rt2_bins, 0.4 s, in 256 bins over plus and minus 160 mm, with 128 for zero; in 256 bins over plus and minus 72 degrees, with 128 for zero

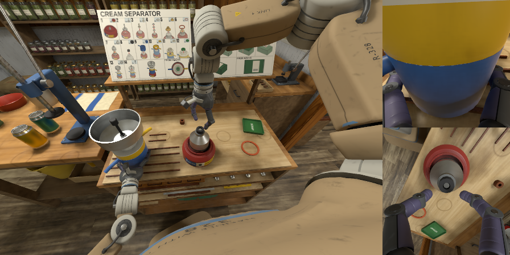R 412 -218 242, 0 -1 -100, 97 23 0, 45, tips 0 -31 146, 0 30 146. L 507 90 52, 97 -16 -18, -16 -99 0, 126, tips 0 72 146, 0 -73 146. Base. Head -24 47. Camera 92 -33 606, 62 -28 -73, -41 -91 0

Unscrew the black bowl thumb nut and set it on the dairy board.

0 128 128 118 128 128 116 180 128 130 128 128 126 128 128 128 128 128 128 128 25 128 128 128 128 128 128 128 128 128 128 128
